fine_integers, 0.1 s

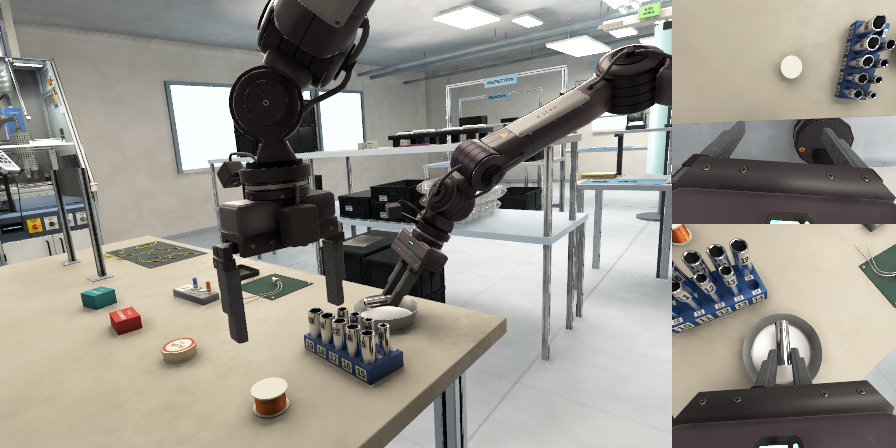R 634 83 846, 35 42 -84, 90 -39 18, 19. L 472 398 966, 0 0 -100, 0 -100 0, 110. Camera 112 608 1133, 77 -60 -19, -62 -78 -8
63373,8277,84574,-23623,-16418,-8255,1868,47179,39835,96573,31395,-8,-31,11000

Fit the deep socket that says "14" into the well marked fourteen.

64132,8971,85637,-20004,-20994,-9321,0,47217,39825,96554,31406,-7,-17,11000
